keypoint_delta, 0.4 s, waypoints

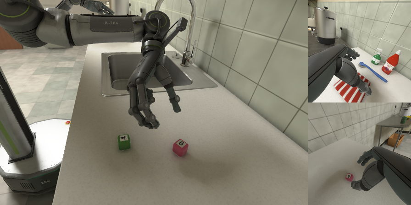R 40 241 315, 47 76 -45, -71 3 -70, 68, tips 18 13 148, 28 99 149, 7 99 149, -12 48 79, -25 47 71. L -344 156 1432, 78 62 -7, -21 16 -96, 114, tips 18 13 147, 25 -124 148, 5 -124 149, -15 -125 145, -33 -123 122. Camera 1241, 3 55 83, 100 -6 0

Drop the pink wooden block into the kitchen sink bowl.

R501508501505498504497501499t500499500i500500500m500501500r500500499l500500500 L499499499500501500500501500
